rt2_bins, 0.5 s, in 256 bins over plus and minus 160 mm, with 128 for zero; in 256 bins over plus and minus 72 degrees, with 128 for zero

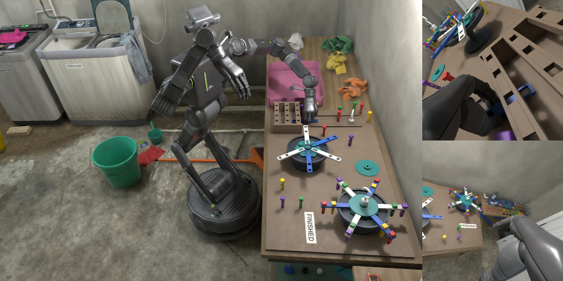R 432 -259 601, 0 0 -100, 100 0 0, 96, tips 15 -12 123, 21 106 124, 4 106 125, -13 107 122, -28 104 102. L 415 364 27, 0 0 -100, -56 83 0, 18, tips 15 -30 124, 24 -63 125, 6 -63 125, -10 -40 66, -21 -39 59. Base. Camera 1181 -1107 1352, -55 51 -66, 74 66 -12

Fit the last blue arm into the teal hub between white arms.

0 128 128 128 128 128 128 0 128 128 128 128 128 128 128 128 128 128 128 128 128 128 128 144 140 131 128 128 128 252 129 120 124 128 133 127 128 133 127 128 129 125 129 127 126 128 128 128
